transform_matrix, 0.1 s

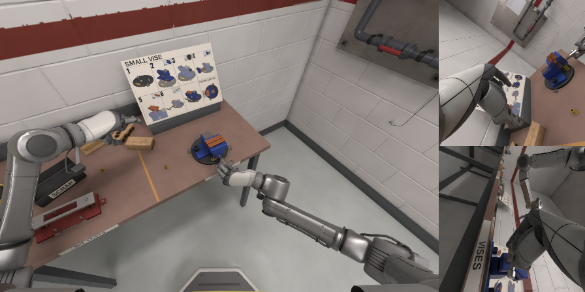R 542 -3 51, 79 58 -18, -50 79 35, 0, tips 22 48 87, 19 50 134, 7 47 80, -11 44 72. L 562 298 224, 54 -13 -83, -57 67 -47, 55, tips 11 -2 134, 17 -100 135, 6 -47 80, -11 -43 71. Base. Camera 131 0 660, 65 -1 -76, -1 -100 0
right matrix: -0.343 -0.500 0.795 0.542 0.192 0.791 0.581 -0.003 -0.919 0.352 -0.176 0.051; gripper: 0.000; thumb: 0.022 0.048 0.087; index: 0.019 0.050 0.134; middle: 0.007 0.047 0.080; ring: -0.011 0.044 0.072
left matrix: -0.620 -0.570 0.539 0.562 -0.728 0.674 -0.125 0.298 -0.292 -0.470 -0.833 0.224; gripper: 0.055; thumb: 0.011 -0.002 0.134; index: 0.017 -0.100 0.135; middle: 0.006 -0.047 0.080; ring: -0.011 -0.043 0.071
base: 0.000 0.000 0.000

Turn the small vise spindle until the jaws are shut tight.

right matrix: -0.342 -0.502 0.795 0.549 0.193 0.790 0.582 -0.013 -0.919 0.353 -0.173 0.081; thumb: 0.023 0.047 0.087; index: 0.018 0.051 0.134; ring: -0.011 0.043 0.072
left middle: 0.007 -0.047 0.080; ring: -0.011 -0.044 0.070
